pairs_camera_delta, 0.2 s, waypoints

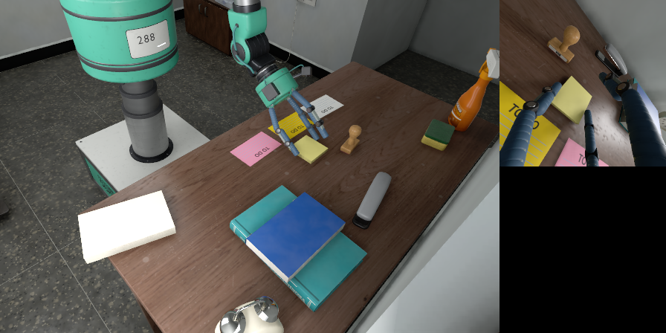R 165 -68 877, 56 83 4, 45 -27 -85, 89. Camera 606, 5 -70 -71

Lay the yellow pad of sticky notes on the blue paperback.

position x=+1 y=-17 z=-27 grip=-12
